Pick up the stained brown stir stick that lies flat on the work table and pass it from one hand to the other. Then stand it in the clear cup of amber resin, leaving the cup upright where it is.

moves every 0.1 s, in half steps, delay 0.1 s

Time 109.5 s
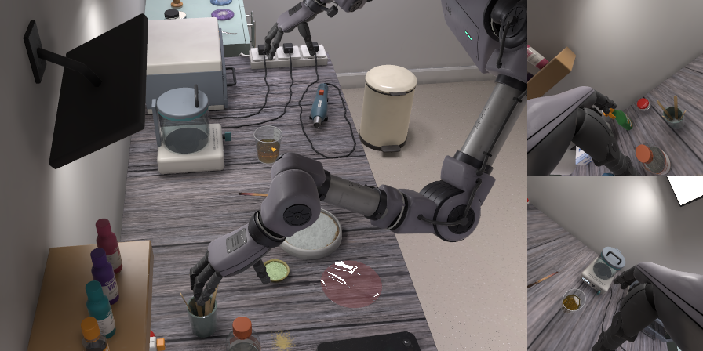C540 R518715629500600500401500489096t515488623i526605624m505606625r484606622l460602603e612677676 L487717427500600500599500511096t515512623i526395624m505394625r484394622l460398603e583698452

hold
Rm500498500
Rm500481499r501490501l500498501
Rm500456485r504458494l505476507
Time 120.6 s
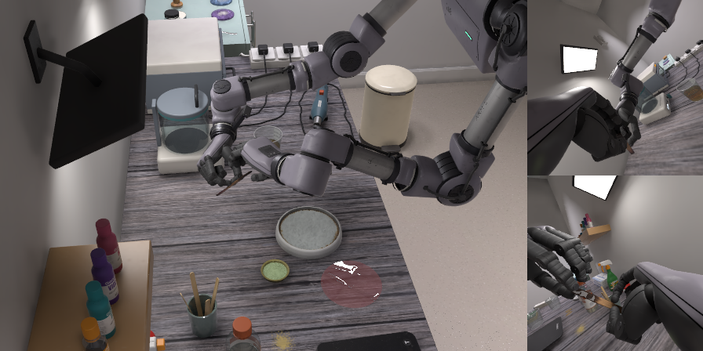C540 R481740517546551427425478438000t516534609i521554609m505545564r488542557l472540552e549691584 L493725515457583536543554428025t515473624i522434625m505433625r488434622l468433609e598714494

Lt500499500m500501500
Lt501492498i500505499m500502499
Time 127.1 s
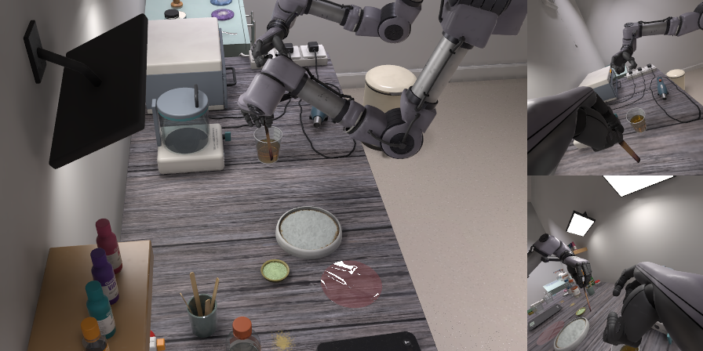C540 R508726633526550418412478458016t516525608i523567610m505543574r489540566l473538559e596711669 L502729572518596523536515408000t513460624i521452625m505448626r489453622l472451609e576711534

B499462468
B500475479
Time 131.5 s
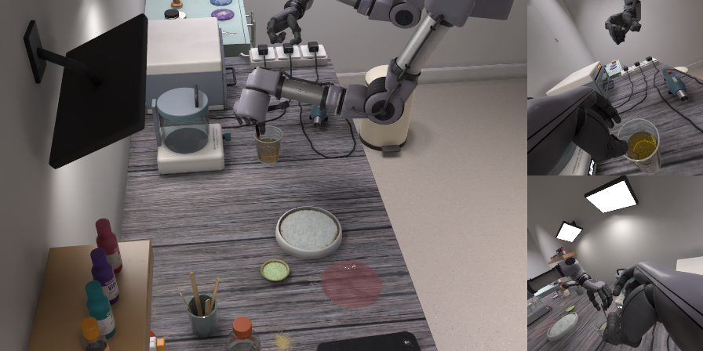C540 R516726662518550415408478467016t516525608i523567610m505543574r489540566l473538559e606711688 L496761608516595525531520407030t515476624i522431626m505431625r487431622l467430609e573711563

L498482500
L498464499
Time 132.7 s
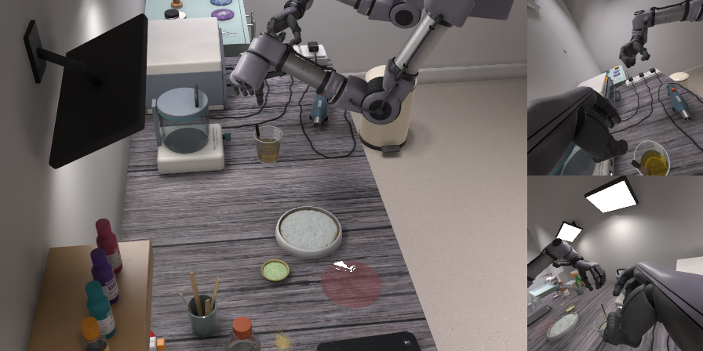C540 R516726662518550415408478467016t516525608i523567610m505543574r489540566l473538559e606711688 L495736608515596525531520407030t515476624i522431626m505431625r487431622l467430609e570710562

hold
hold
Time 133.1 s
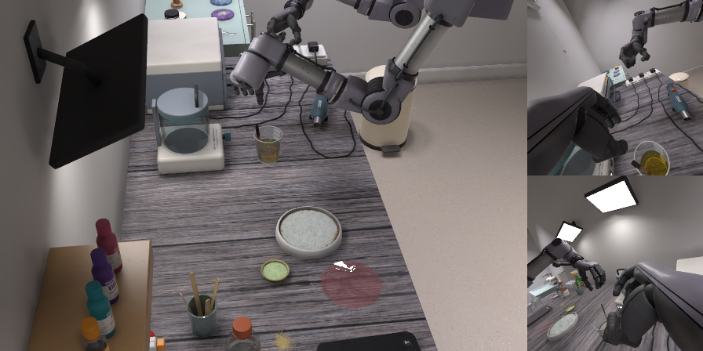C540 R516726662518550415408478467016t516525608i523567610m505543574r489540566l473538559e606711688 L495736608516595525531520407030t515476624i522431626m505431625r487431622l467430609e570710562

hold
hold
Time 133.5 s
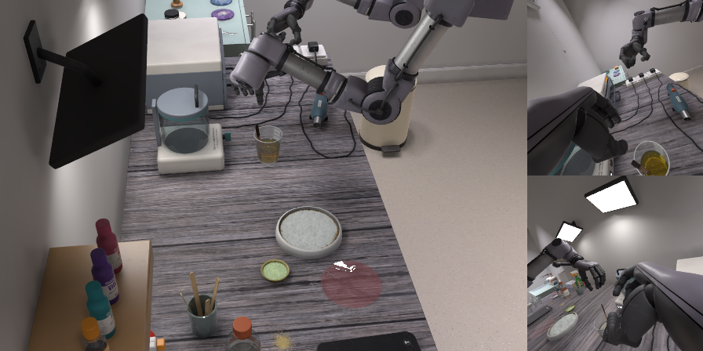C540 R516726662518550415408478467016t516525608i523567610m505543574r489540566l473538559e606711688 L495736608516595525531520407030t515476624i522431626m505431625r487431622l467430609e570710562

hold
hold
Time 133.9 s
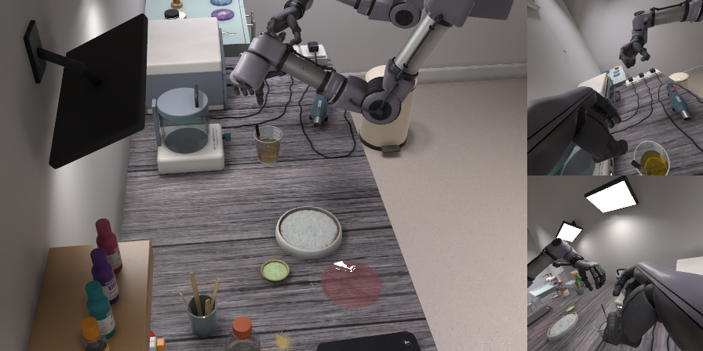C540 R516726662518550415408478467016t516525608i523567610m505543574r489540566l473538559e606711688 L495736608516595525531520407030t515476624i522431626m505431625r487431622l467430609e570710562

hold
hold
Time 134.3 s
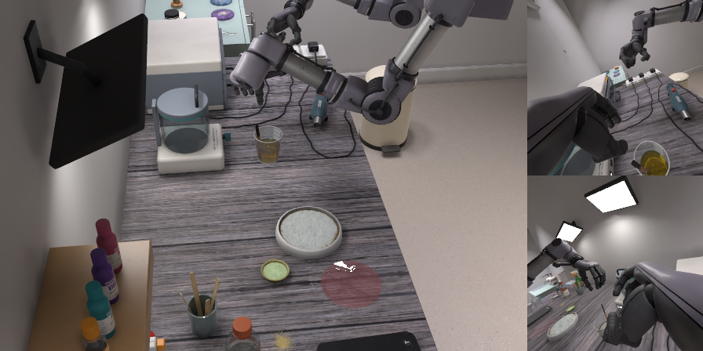C540 R516726662518550415408478467016t516525608i523567610m505543574r489540566l473538559e606711688 L495736608516595525531520407030t515476624i522431626m505431625r487431622l467430609e570710562

done
